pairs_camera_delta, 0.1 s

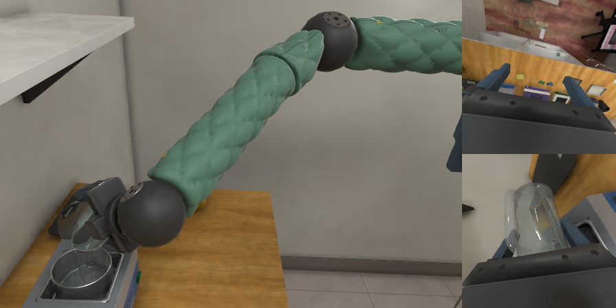R -238 109 630, -64 15 75, 43 88 19, 85. L 212 32 274, -5 89 46, -1 46 -89, 110. Camera 576, 5 -89 -46

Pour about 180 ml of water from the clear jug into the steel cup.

R: position x=+1 y=+0 z=-1 rotation rx=+1.6 ry=+0.0 rz=+0.3 grip=-10 | L: position x=+0 y=+0 z=+0 rotation rx=+0.0 ry=+0.0 rz=+0.0
